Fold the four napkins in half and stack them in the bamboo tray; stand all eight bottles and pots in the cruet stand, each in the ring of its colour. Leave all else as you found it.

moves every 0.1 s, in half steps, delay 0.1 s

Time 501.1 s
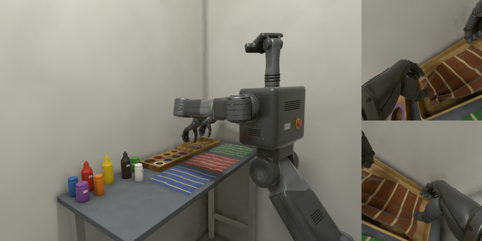C509 R541593658493599492421499561053t515514624i521581626m504582625r488582622l472584609e621567600 L514593619506599508579500439039t515479624i521425625m504424625r487423622l472421609e502528527

R491504515 L493506515m500501500
Lm500501500
R500498498
hold
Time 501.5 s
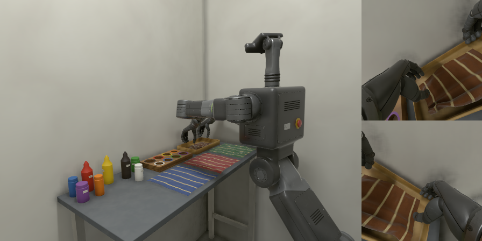C509 R539594660493599492421500561053t515513624i521581626m504581625r488582622l472584609e619565600 L513594621506599508579500439042t515481625i521424626m504424625r487424622l472422610e504529528

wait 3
R498496496 L498498496
L499498494
hold
hold
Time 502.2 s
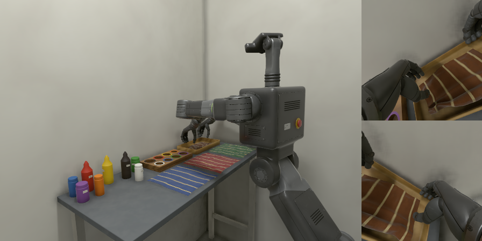C509 R539594660493599492421500561053t515513624i521581626m504581625r488582622l472584609e619565600 L513594621506599509579500439042t515481625i521424626m504424625r487424622l472422610e503529528

R500498496
hold
R500500496 L500500498
R500504498 L500504498
R500510498 L500512498e506502505
